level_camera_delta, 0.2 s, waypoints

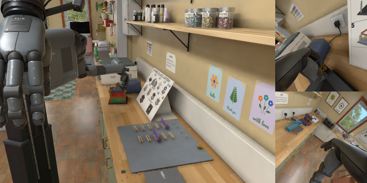R -161 130 333, -1 100 0, 19 0 -98, 96, tips 17 -13 122, 29 106 123, 6 107 125, -18 107 121. L -105 536 1741, 1 100 0, -33 0 -94, 27, tips 16 -25 124, 25 -68 124, 6 -68 125, -13 -40 66. Base. Camera 660, 0 32 95, 100 0 0

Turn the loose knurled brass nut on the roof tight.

R500500500t500500500 L502501501500447500499t500500500i500499500m500500500r500500499 B500500500
